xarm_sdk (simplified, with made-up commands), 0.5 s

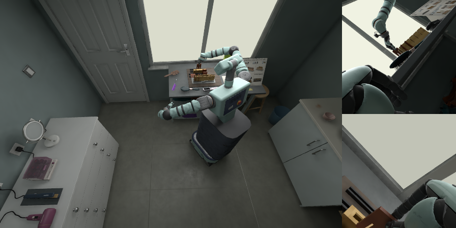R 663 -220 926, 6 -3 -100, 84 -53 7, 0, tips 12 30 104, 14 43 105, 5 38 53. L 462 296 706, 35 -61 -71, -24 68 -69, 18, tips 13 -24 105, 18 -55 105, 3 -55 106. Base. Camera -398 812 1996, 49 -28 -82, -54 -84 -4
right.set_servo_cartesian([662.8, -220.3, 925.7, 175.8, -0.3, 57.7])
right.set_gripper_position(0)
right.move_thumb(12.4, 30.3, 104.4)
right.move_index(14.0, 43.0, 105.5)
right.move_middle(5.0, 37.5, 53.0)
left.set_servo_cartesian([462.4, 295.5, 706.1, -135.8, 5.5, -155.3])
left.set_gripper_position(192)
left.move_thumb(12.9, -23.9, 104.7)
left.move_index(17.5, -54.7, 105.4)
left.move_middle(2.9, -54.8, 105.7)
base.move(0.0, 0.0, 0.0)

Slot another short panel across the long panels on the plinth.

right.set_servo_cartesian([639.0, -211.4, 952.2, 175.8, -0.4, 41.2])
right.move_thumb(13.2, 38.9, 101.9)
right.move_index(15.3, 34.2, 101.8)
right.move_middle(5.0, 37.5, 52.9)
left.set_servo_cartesian([462.6, 295.6, 705.9, -135.8, 5.5, -155.3])
left.set_gripper_position(193)
left.move_thumb(12.8, -24.2, 104.6)
left.move_index(17.6, -55.3, 105.2)
left.move_middle(2.9, -54.7, 105.7)
base.move(0.0, -0.2, 0.0)
